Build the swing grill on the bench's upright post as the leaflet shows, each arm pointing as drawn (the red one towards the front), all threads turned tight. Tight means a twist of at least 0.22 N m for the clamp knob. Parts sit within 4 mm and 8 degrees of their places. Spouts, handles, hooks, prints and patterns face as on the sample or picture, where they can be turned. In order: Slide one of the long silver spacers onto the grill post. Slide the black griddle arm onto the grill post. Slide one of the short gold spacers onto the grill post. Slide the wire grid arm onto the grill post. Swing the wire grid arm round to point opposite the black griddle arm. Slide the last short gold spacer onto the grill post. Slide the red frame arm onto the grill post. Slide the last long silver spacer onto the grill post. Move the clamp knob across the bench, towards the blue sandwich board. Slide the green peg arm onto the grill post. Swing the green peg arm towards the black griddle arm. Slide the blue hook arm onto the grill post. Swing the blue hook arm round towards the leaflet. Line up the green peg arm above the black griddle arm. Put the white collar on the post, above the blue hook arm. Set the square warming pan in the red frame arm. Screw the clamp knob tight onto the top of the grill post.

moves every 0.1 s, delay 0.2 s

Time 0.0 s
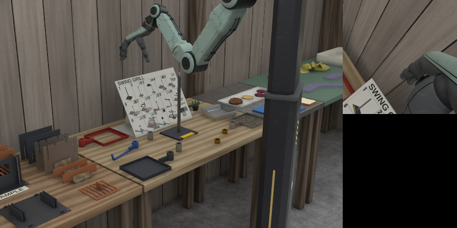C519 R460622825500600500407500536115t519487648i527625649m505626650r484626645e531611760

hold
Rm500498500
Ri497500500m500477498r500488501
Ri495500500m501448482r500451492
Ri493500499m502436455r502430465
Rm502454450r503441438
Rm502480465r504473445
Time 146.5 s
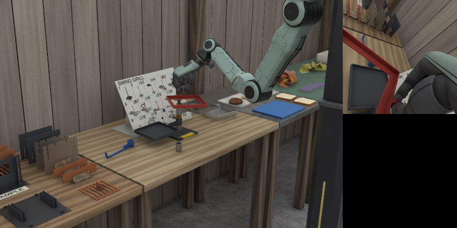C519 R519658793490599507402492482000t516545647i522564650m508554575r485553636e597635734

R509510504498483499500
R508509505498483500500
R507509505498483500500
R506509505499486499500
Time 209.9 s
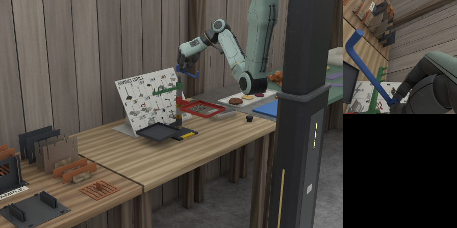C519 R520629797471588539409488460000t520543648i523565650m508554575r486552567e591625723

R500510499
R500507499
R500505500
R501504500
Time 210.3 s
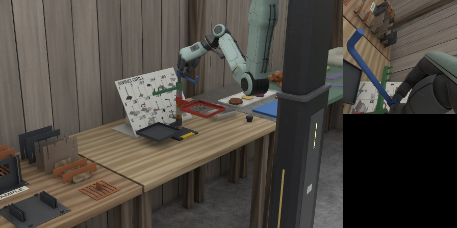C519 R520635797471588538409487460000t520543648i523565650m508554575r486552567e592625721

hold
hold
R501499499
hold
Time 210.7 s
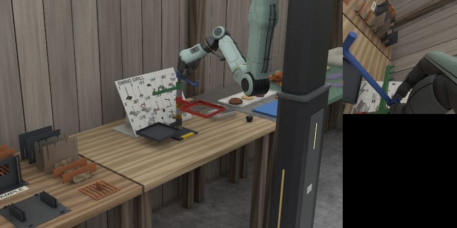C519 R520636798471588538409487460000t520544648i523566650m508554575r486552567e592625721

hold
R501500499499500499500
R501501500498500498500t512532486i505471486
R501502500498498498500
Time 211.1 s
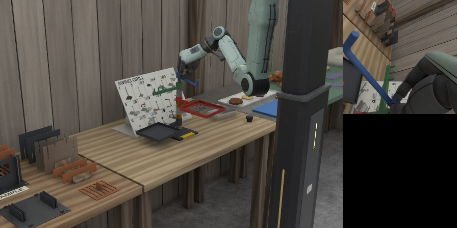C519 R520636798471588538409488460000t520544648i523566650m508554575r486552567e592625721

R502503501497495498500
R504503503497491497500i506472487
R505503504497487497500
R506503505498485498500
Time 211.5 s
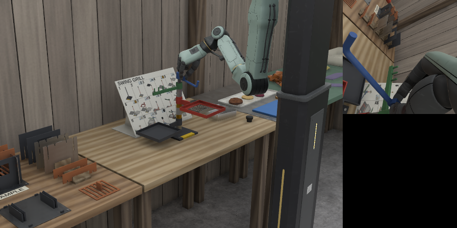C519 R520638798471590533412489455000t520543648i522566650m508554575r486552567e590625726

R506503505499484499500
R505503504499486499500
R504504503499489499500
R503505502499493499500
